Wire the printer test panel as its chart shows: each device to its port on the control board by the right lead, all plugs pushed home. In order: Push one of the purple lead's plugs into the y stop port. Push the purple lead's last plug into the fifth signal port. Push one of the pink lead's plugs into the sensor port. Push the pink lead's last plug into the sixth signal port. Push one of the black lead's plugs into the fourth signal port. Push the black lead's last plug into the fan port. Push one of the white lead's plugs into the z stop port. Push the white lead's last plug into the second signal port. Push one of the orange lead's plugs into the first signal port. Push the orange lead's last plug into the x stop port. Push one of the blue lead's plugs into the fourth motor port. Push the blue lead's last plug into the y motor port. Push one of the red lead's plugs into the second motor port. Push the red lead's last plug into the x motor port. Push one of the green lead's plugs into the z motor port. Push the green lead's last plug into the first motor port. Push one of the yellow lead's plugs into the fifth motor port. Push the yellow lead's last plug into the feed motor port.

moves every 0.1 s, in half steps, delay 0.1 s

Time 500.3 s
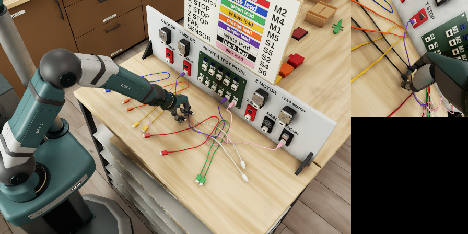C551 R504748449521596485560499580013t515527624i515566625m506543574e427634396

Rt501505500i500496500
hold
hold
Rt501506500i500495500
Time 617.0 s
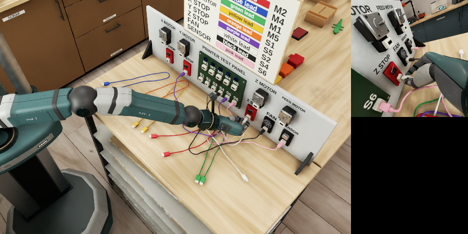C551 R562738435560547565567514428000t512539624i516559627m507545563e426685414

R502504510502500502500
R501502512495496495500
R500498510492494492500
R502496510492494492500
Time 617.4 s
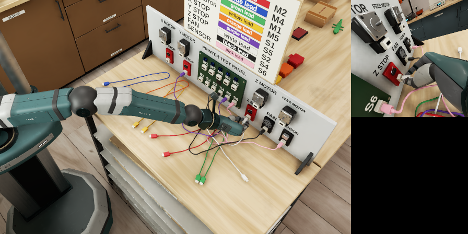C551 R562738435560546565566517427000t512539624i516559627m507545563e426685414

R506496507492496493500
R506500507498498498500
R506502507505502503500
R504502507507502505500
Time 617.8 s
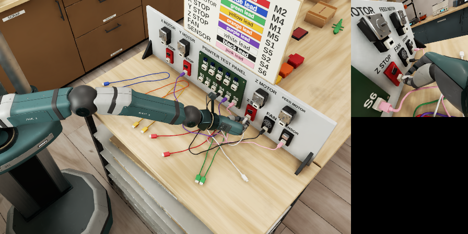C551 R562737435560547564569510428000t513539624i516559627m507545563e426684414

R502502510505502503500t508519493
hold
hold
R501502512507502505500t509522491i505472487
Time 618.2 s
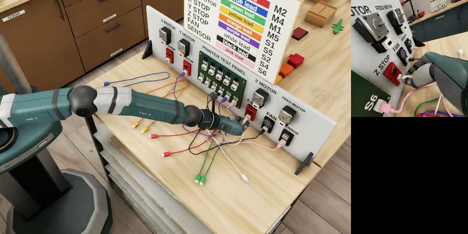C551 R562737435560546565567514427000t513539624i516559627m507545563e426684414

R501502514510504510500t509527488i506467484
R503504516t510528487i507466483
R505504515502500502500i506467484
R506502517497496497500
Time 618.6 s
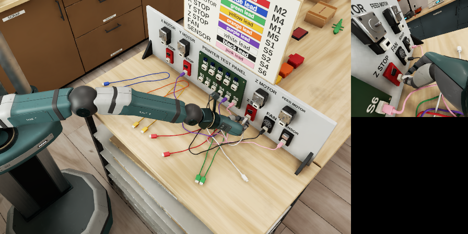C551 R562737436560546565565520427000t513539624i516559627m507545563e426685414

R508500517492494493500
R506500519492494492500t506529487
R505500521494494493500
R503502522500498500500
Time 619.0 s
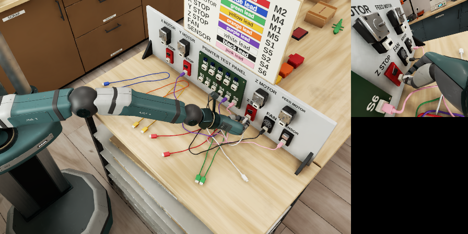C551 R562737436560547565567515428000t513539624i516559627m507545563e426686414

R502504520508502507500
R502506518510504510500
R503508514510506510500
R503506512508504507500
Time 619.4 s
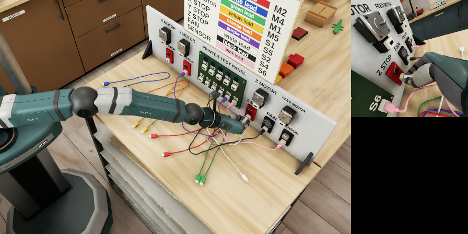C551 R562737437560546566566519427000t512541624i516560627m507545563e426687415

R503504512502500502500
R503504514498496498500
R501504514495496495500
hold
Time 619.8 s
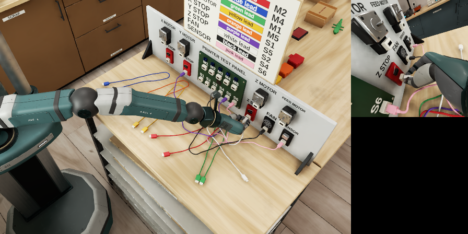C551 R562737437560546566564522427000t511540624i516560627m507545563e426687415

R501504516498498498500
hold
R503504514
hold
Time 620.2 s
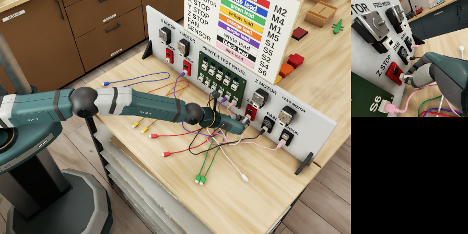C551 R562737437560546566566519427000t512540624i516560627m507545563e426687415

hold
R500504508497498497500t506521491i505473489
R499504504495496495500t502507498i501491498
R498504500492496493500t500499500i500501500
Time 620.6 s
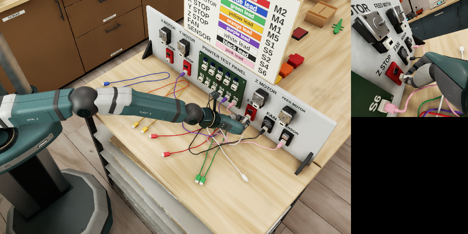C551 R562737437560546566566517427000t512540624i515560627m507545563e426686415

R498504498493496495500t500497500i500503500
R500506498495498497500t500495499i500504499
R500504498t501492500i500504499m500498503
Rt502493500i500502498m500499504
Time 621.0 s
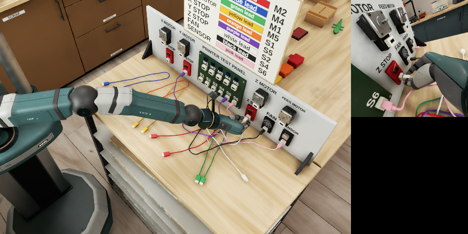C551 R562738437560547565568512428003t512537624i515563627m507545563e426685415

R498498498t502496501i500500499m500499507
R498500500i500498500m500500504
Rt501500500i500498500
Rm500499504
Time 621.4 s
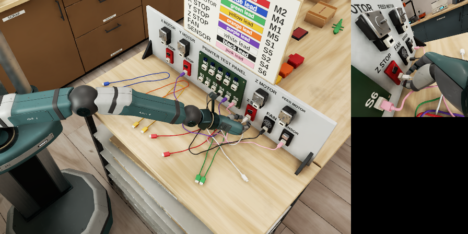C551 R562738436560547565568512428009t514530624i515564626m507544569e426685414

Rt501500500
R500498498
R492488492m499500502
R482478483500502500500t500496500i499504500m499501502
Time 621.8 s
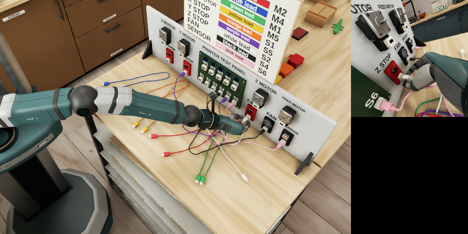C551 R562738436560547565568512428007t515531624i516563625m507543573e426685414

R471468478
R462464476500502500500i500503500
R447454475492500502500
R433444476483494506500
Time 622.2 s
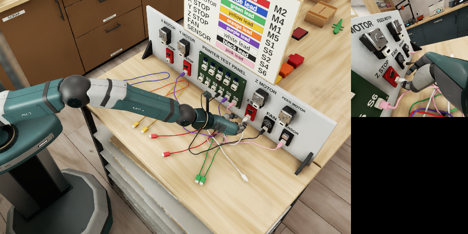C551 R555731431561547563567512427013t515527624i515566625m506544574e423672413

R425438486467484509500
R424442498452474515500
R426458508443466519500
R429478511441460519500
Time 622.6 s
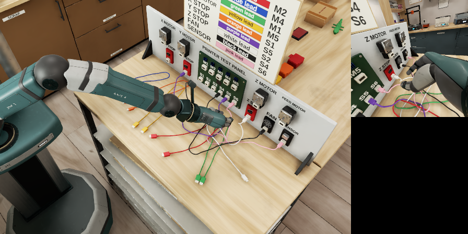C551 R539720428550566556576498435013t515527624i516566625m506544574e413651411

R431496513443458519500
R433506512445456518500
R434512514447452518500
R432516517447450518500
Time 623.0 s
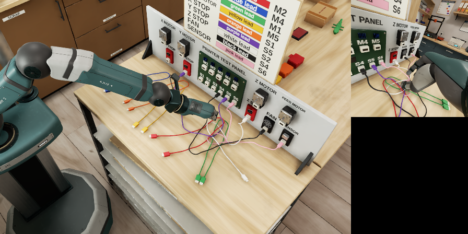C551 R524720429527590535592486464013t515527624i516566625m506544574e404640411

R432518517449448517500
R434518514452448516500
R440516515456450516500
R448514515462454512500
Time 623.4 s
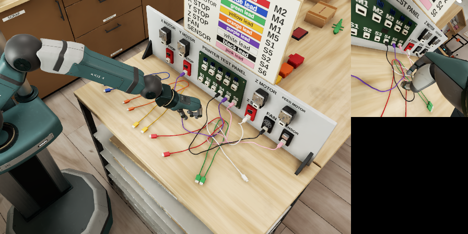C551 R511724430511599509599489500013t515527624i516566625m506544574e399635413

R461512510472464510500
R475508506481476508500
R487504505491488504500
hold
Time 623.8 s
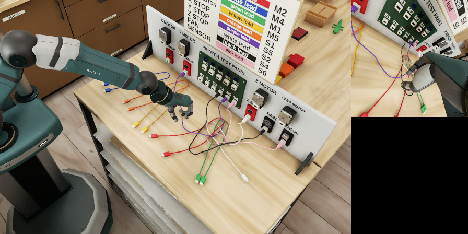C551 R502727431504599489596499529013t515527624i516566625m506544574e396633414

hold
hold
hold
B505500500
B513500500
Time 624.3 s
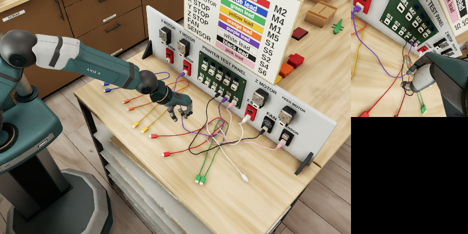C551 R502727431504599488595500530013t515527624i516566625m506544574e396633414

B523500500
B532500499
B541500499
B548500499
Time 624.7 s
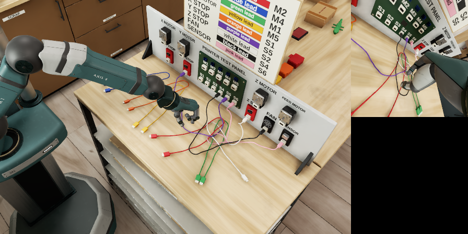C551 R508727426504599488595500530013t515527624i516566625m506544574e402633408

B555500499
B561500499
B566500499
B569500499
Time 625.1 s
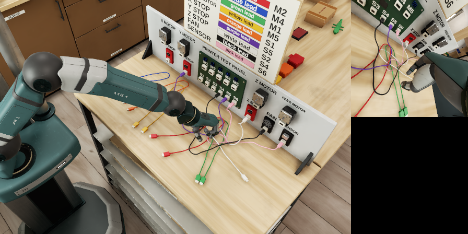C551 R523727409504599488596500530013t515527624i516566625m506544574e418633392

B572500499
B572500499
B571500499
B569500499
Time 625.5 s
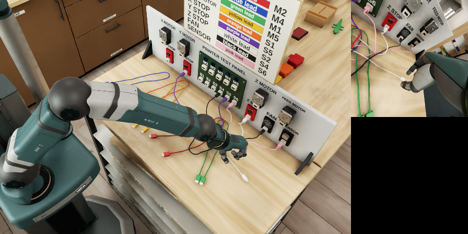C551 R544727387504599488596500529013t515527624i516566625m506544574e438633371

B566500499
B561500499
B556500499
B548500500
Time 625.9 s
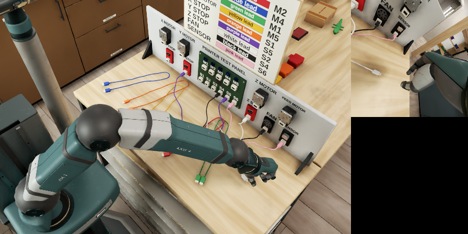C551 R564727367504599488596500529013t515527624i516566625m506544574e458633350

B541500500
B532500500
B523500499
R498498500 B513500500
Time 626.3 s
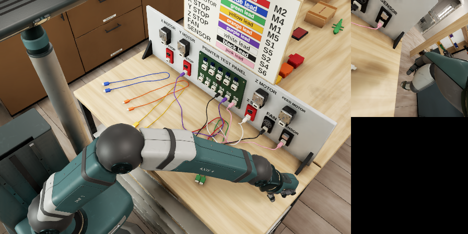C551 R577727353504599489596500529013t515527624i516566625m506544574e470633338

hold
hold
hold
hold
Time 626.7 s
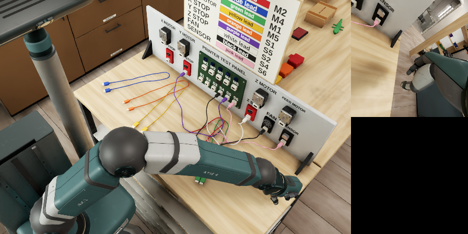C551 R578727352504599488596500529013t515527624i516566625m506544574e473633335

R492504510500498500500
R479506525500494500500
R464510543498490500500
R453516555498486498500
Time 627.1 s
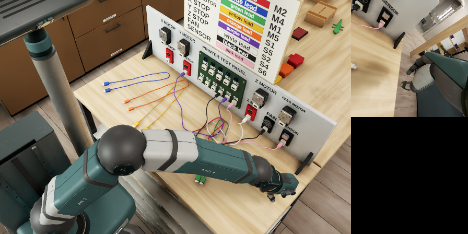C551 R575728355504599488595500532013t515527624i516566625m506544574e472632336

R446522571498482498500
R442528582498478498500
R450528580498480500500
R458528571498482500500
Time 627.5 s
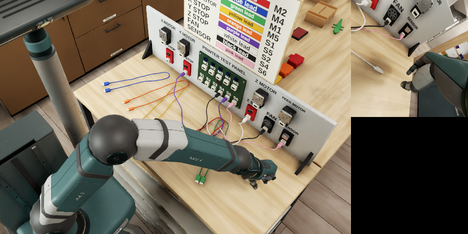C551 R566732368507599487590499543013t515527624i516566625m506544574e467630341

R472524551498488500500
R481518535500492500500
R490508519500496500500
hold
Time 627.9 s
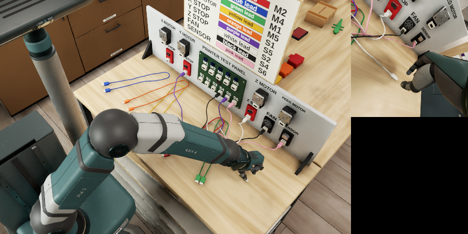C551 R559737379508599487586500552013t515527624i516566625m506544574e466630345

hold
hold
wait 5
R498512502t501502500i500499500
R497526505500498500500t501506499i500495499m500500498
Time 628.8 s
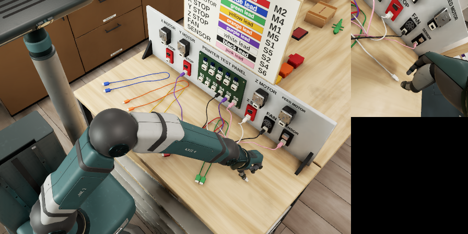C551 R559737379508599487586500552013t515527624i516566625m506544574e466630345

R497534507t501501500i500499500m501500500
R497534507t500504499i500496499m500500499
R497530505t500499500i499500500m500500501
R498524502t500504499i500496499m500500499
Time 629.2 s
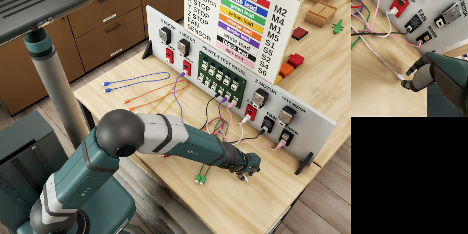C551 R558743380508599487585500553009t516530624i516564625m507544574e469632346

R498522502t500507498i501493498m500500497
R500518502t500508498i501492498
R500512500t500497501i500503501m500500502
Rt500500501i500501501m500500502
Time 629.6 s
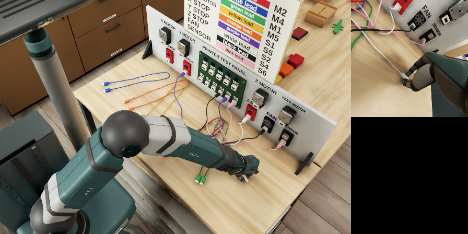C551 R558748381508599487585500553002t515535622i516558624m506544571e471634347

Rt501504499i501497499m500500498
Rt501506499i501495499m500500497
Rt501507498i501494498m500500497
Rm500500497
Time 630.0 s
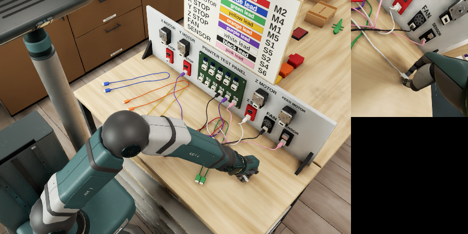C551 R558748381508599487585500553002t515535623i517558624m506544570e472635347

Rm500500497
Rm500500497
Rm500500497
hold
R498502500m500500497
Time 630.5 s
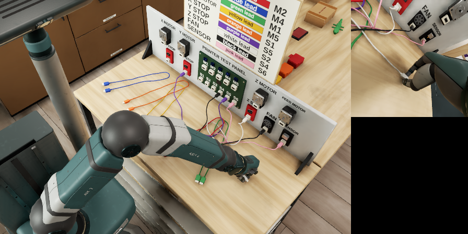C551 R558748381508599487585500553001t515535623i516558624m507544566e472635347

R498488500
R494472499498498500500
R482452494m500501498
R469448488500500500500
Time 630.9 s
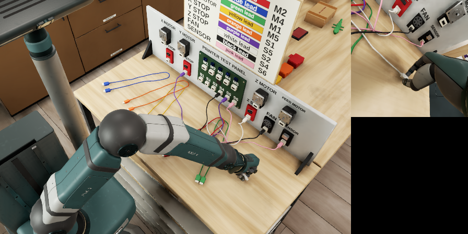C551 R557744381508599486585500553001t515535623i517558624m507544564e470633347

R459480482
R457520481
R470538486
R486534493
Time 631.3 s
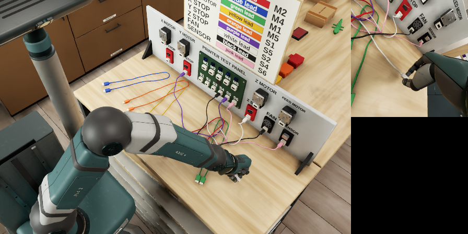C551 R549743377508599486585500553002t516535623i517558624m507545562e463628344

R495530497
R498524500
R500514500
R500506500
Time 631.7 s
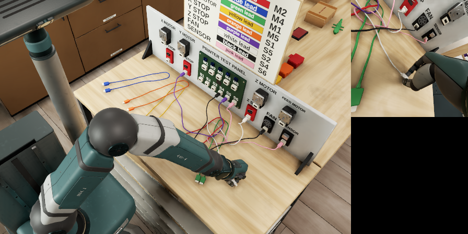C551 R548748377508599486585500553002t515535623i517558624m507545562e466630345

hold
hold
R498508500493492497500t502504499i500497499
R498508500489482494500t502503500i500498500
R497510503483474489500t501502500i500499500m500500501
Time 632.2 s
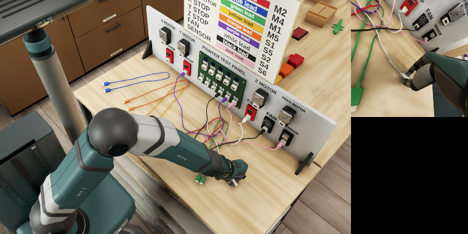C551 R548748377510598485584500555001t516535623i516558624m507545562e466630345

R497510503480468484500t500501500m500500502
R496512501482470485500t499500500i500499500
R498512498485478489500m500500502
R500510498492488493500m500499502
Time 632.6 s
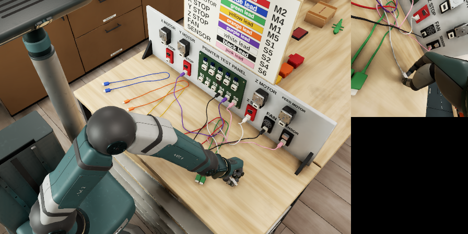C551 R548748377523594477571500570002t517536623i516560624m507545564e465630346

R500510498t499499501m500499502
Ri500499500m500500502
hold
Rt499499500m500500501
Rt500499500i500499500m500499500
